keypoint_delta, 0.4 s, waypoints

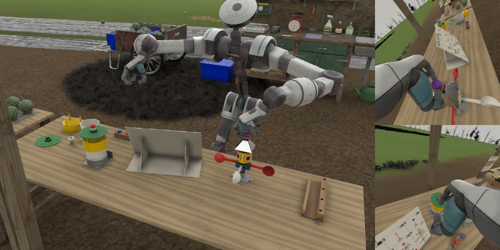R -286 631 1754, 12 93 -35, -95 0 -32, 20, tips 24 30 133, 25 87 135, 8 54 93. L 319 812 1505, 1 100 2, 99 -1 12, 20, tips 25 -30 133, 25 -85 136, 9 -54 84. Base. Camera 1085, 1 45 89, 100 -1 0

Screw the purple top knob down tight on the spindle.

R500501499505499503496499500t500500500i500500500m500500499 L504500502483501517509500481t500499500i499500500m500500508 B500500500
